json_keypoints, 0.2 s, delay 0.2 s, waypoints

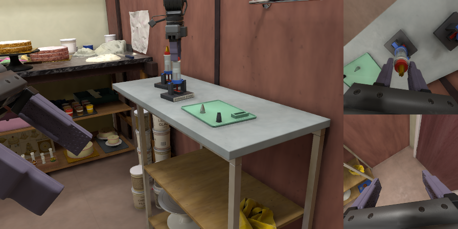R 168 -394 203, 72 -12 -68, -15 -99 2, 94. L 465 481 166, 0 0 -100, 46 89 0, 35. Base. Camera 227 -653 330, 17 93 -33, 98 -20 -4
{"right": {"points": [81.6, -379.0, 285.2, 176.9, -337.5, 202.4, 159.4, -450.2, 204.4]}, "left": {"points": [465.0, 481.1, 286.5, 477.8, 505.2, 166.4, 452.3, 456.5, 166.5]}, "base": [0.0, 0.0, 0.000]}

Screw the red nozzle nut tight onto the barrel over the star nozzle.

{"right": {"points": [81.6, -378.8, 285.0, 176.9, -337.4, 202.3, 159.4, -450.1, 204.3]}, "left": {"points": [464.9, 481.6, 286.3, 455.4, 507.4, 166.3, 474.7, 455.9, 166.3]}, "base": [-0.1, -0.3, 0.000]}
